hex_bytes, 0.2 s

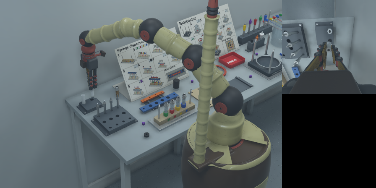R -271 1337 1900, 0 100 1, -59 -1 81, 15. Base. Camera 1460, 0 59 81, 100 1 0

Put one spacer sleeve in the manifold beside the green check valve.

7516AA660800800800FF6800800800
